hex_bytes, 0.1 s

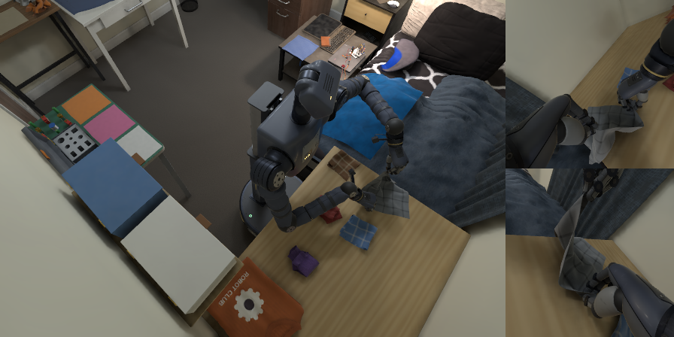R 527 1308 440, 14 99 0, 98 -14 -15, 0, tips 16 44 122, 21 58 126, 4 57 125, -13 53 121, -28 55 110. L 609 1167 546, -1 99 -15, -33 14 93, 0, tips 14 -46 124, 22 -51 126, 5 -49 125, -12 -47 122, -27 -49 110. Base. Camera 1310, -3 90 44, 100 3 0

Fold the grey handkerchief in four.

8018227A98047C27F9FFF8008008008008008008008008008008008008008008007C081781280783E802FFF800800800800800800800800800800800800800800800800800800
